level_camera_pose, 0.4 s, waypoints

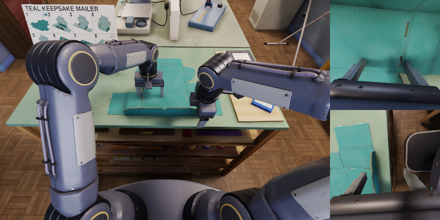R 123 477 329, 1 99 15, 0 15 -99, 86. L -66 562 491, 0 100 0, -100 0 1, 91. Base. Head 0 54. Camera 577, 0 81 58, 100 0 0
R531619332501599515500515401086 L484640373500600500400500501091 B500500500 E500500

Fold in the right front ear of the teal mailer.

R539630321500600500499500400090 L484642373499600500400499501091 B501500500 E501499
